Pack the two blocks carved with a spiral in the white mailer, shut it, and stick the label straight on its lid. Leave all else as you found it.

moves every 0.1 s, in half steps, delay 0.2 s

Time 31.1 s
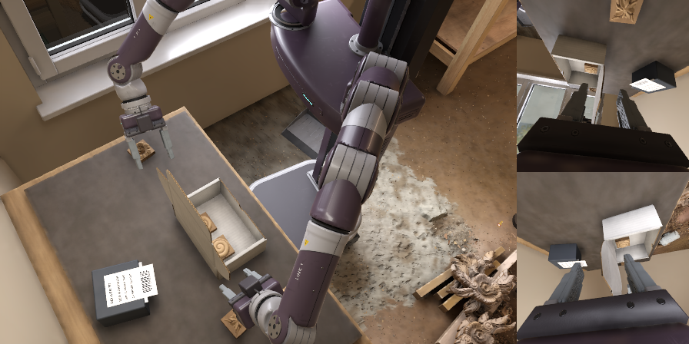C558 R448728396529574439588503547069e477644462 L500727321459572556419500442050e548655345

hold
hold
hold
R501498503500500500500
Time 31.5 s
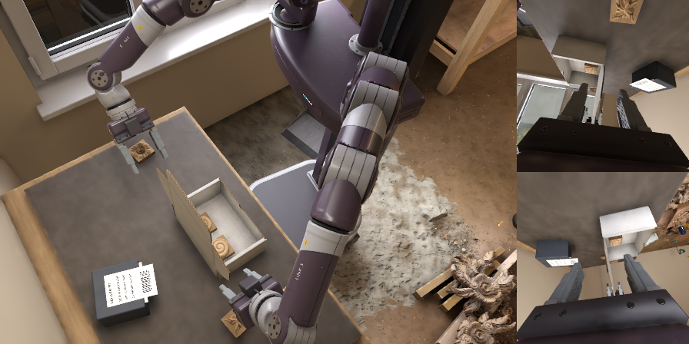C558 R446728394540572443582500557069e473652460 L500727321459572557419500442050e548654345

hold
hold
R504506499500500500461 L498504508500500500480
R509514497 L493512515500502500500
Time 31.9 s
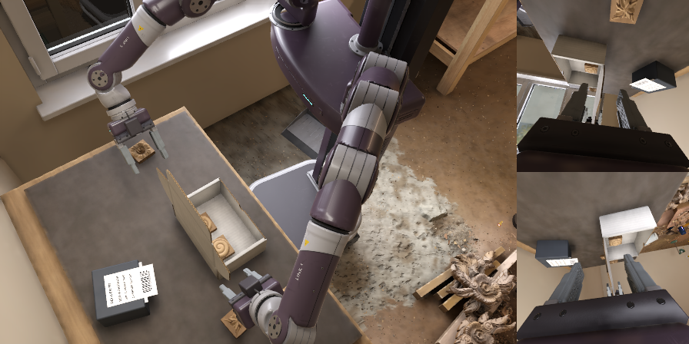C558 R446728394540572443582500557069e473652460 L500727321459572557419500442050e548655345

R514524490 L489522522
R516530482 L485530527
R519532481 L483532528
R517526480 L483530528
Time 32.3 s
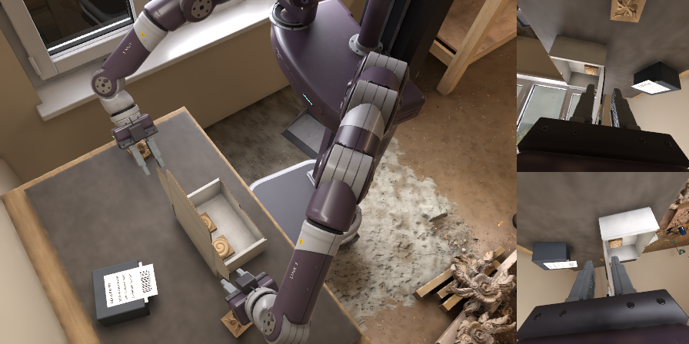C558 R448732392540572443582500557030e474654459 L498731324460572557418500443030e546656345

R512518487 L488522524
R508508494 L493512517
hold
L501498504
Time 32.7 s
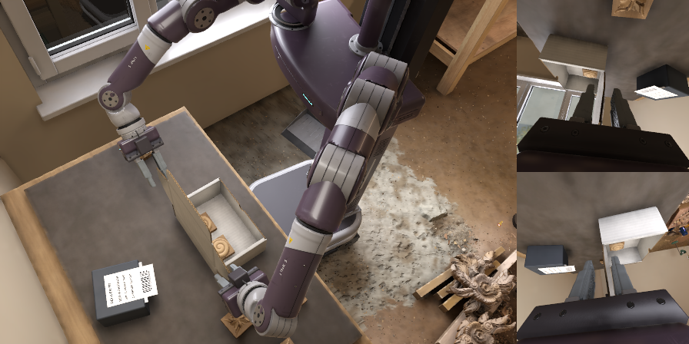C558 R451737387540572443582500557030e475658456 L494738329460572557418500443030e544657347

R501498503 L501498503
hold
R501498503499500502476 L501498503500500500476
hold
hold
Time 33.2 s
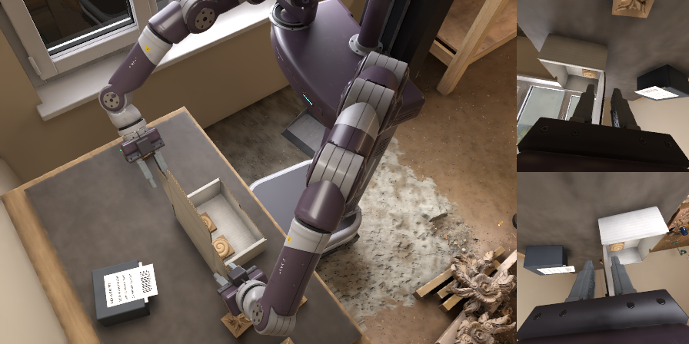C558 R451738387540572443582500557030e475659455 L494738329460572557418500443030e543657347

hold
R501498503500502500500
R503498503500508500500 L503496505500494500500
R507498504498514499500 L506498508499484502500
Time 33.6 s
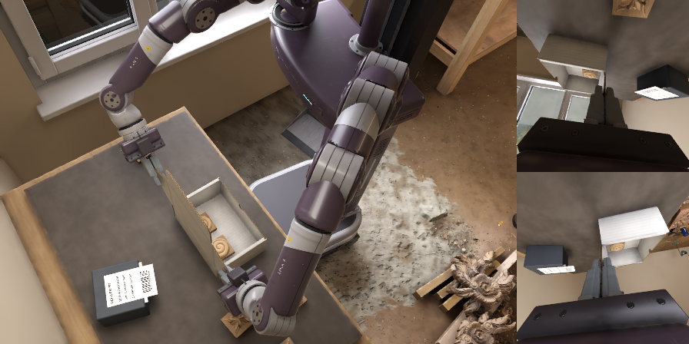C558 R451738387539572443582500557007e475658455 L494738329460572557418500443006e543657347

R513498506497526501500 L509498511499472502500
R518500508499536502500 L512498516499462502500
R521500507499542502500 L513498519499458502500
R522500505499546502500 L510498520499454502500
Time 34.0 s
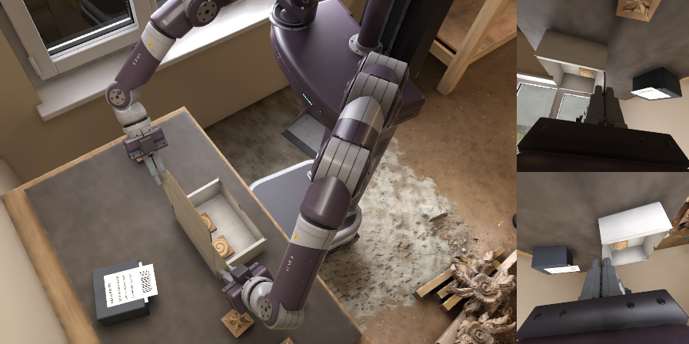C558 R452738388532572438588501547007e477653457 L495738330453572552426499433006e546652348

R522500505499548502500 L508498521499452502500
R522500503499548502500 L507498523499454502500
R523500501500546500500 L507498523499454502500
R521500500500546500500 L505498523502454501500
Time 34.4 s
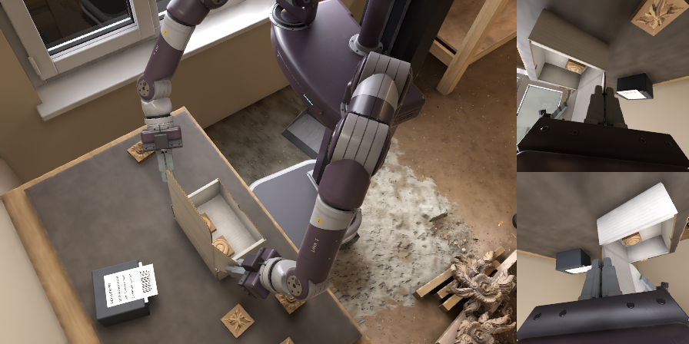C558 R456738389508571430599502514007e485643458 L497738333437571532453498412006e551641353

R519500500499548502500 L503498524502454501500e497474529
R520500498497546501500e540504500 L501500523501454503500e493478527
R518500495497544501500 L502500521501456503500
R516500495499544504500 L500500521499458502500
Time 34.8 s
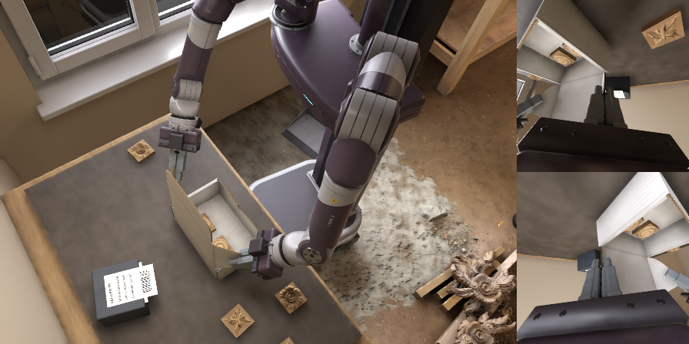C558 R460738389482570431597502477007e497640458 L499738337429570507488498401006e552634359

R519500493497540501500e560530509 L498500520499460504500e489496522
R517500493496538501500e543518491 L498500520500462506500
R515500492495538503500 L496500520500462506500
R513502492494542505500 L494500519498460508500
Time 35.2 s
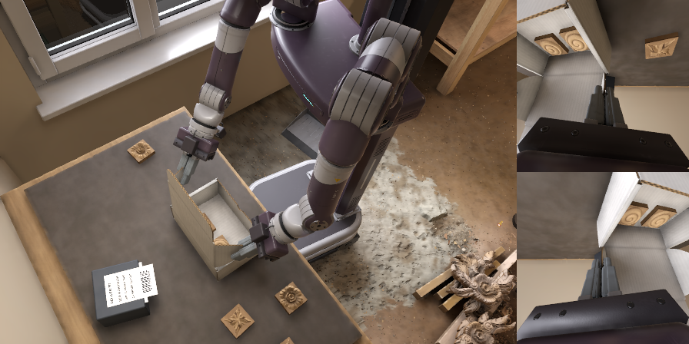C558 R464738388461569439585502447007e509643459 L499739341429569484521498402006e549632366

R517504493491544508500 L496502520496458511500
R518508495488540513500 L500506521495462517500
R516512501483530520500 L502510520490470524500
R513518504478518529500 L505516516482482530500
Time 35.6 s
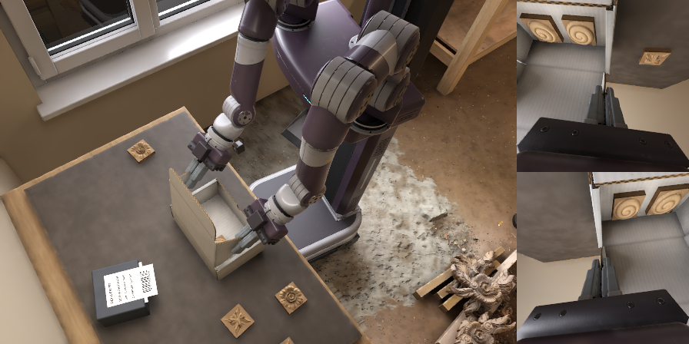C558 R468739386441564451564500424007e516644450 L498739345434564461550500413006e543634374

R512522508475508534500 L510520514476492534500
R512524510476500536500 L512522510474500536500
R510522509479496533500 L512522508475504532500
R506516506486496525500 L508516507482504524500
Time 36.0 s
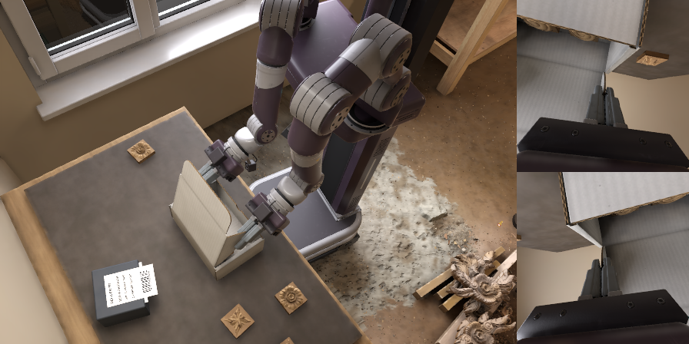C558 R471743386424543452552498415007e523656444 L500743348429544444563502422007e537649376

R505508506490496518500 L506508506487504515500
L505502506e519520512
hold
hold
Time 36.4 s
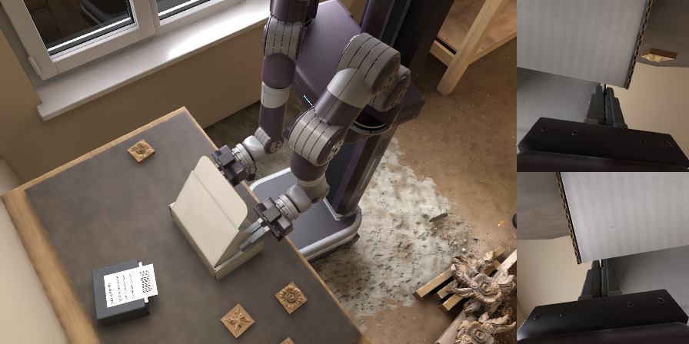C558 R472747388419522446555498416007e525670443 L502747349422522442560502420006e538667372

hold
hold
hold
R502498501
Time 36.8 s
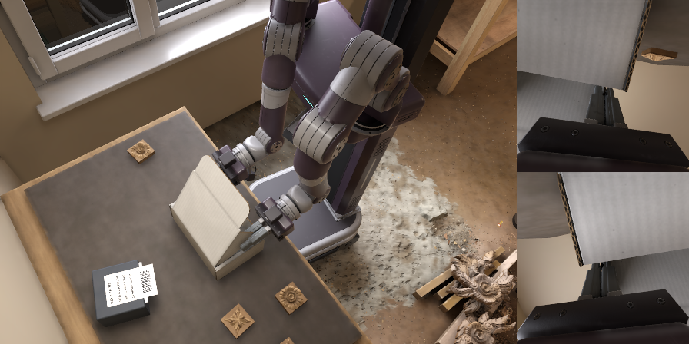C558 R473747388419521446555498417007e525670443 L502747349421521442560502420006e540667374

hold
hold
R501498503500500500540
R501498503500500500540
R501498503500500500531
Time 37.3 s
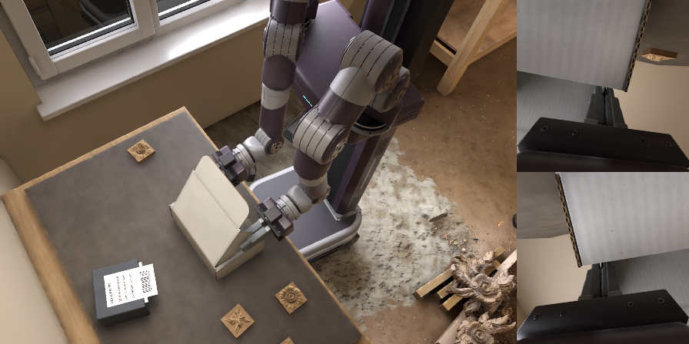C558 R473747388419521446555498417009e525670443 L502747349421521442560502420006e540667374

hold
R501498503
R506496506
R515494513
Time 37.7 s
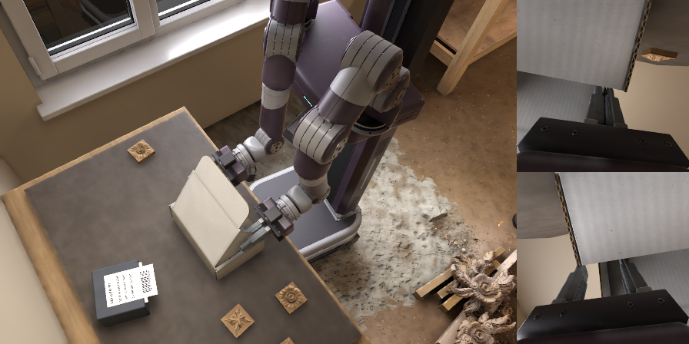C558 R473747387419521446555498417055e525670443 L502747349421521442560502420006e540667374

R524484518500496500500
R528470524500490500500
R526452529503480499500
R524436531505470497500
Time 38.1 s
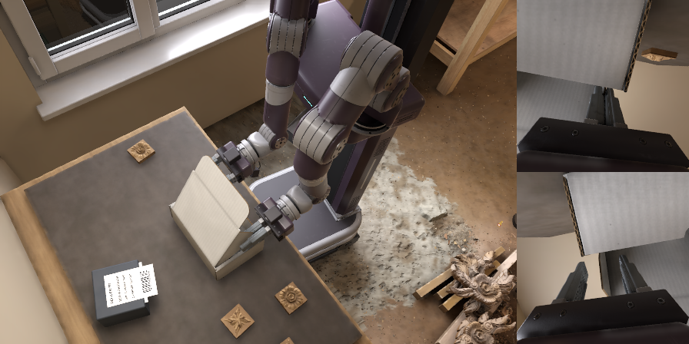C558 R477744390420522444557498418055e527668444 L502747349421521442560502420006e540667374

R516426528505462497500
R509420524507456498500
R504420520507456498500
R501424517506458500500
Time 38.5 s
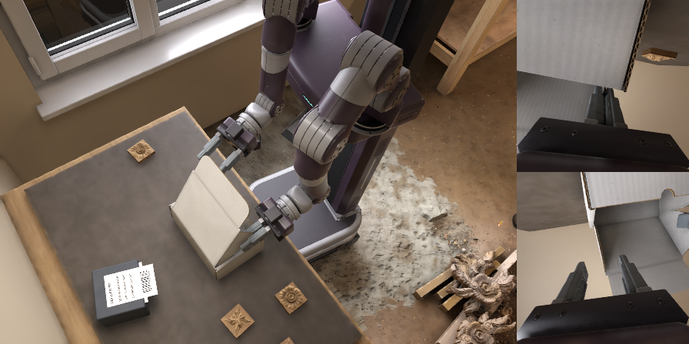C558 R481730396437526427576500435055e524652454 L502747349421521442560502420006e540667374

R496430511508460502500
R490434505510460503500
R482438496511460506500
R475442488514462509500
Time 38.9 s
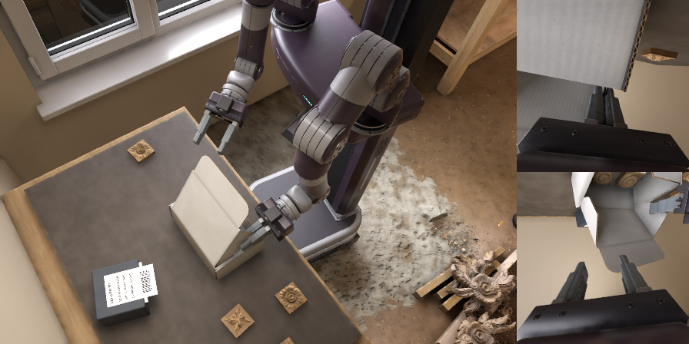C558 R481714399462531413592504461055e517634469 L502747349421521442560502420006e540667374

R470448476520462510500
R466456462523464514500
R472470449527466513500
R483480442532468512500
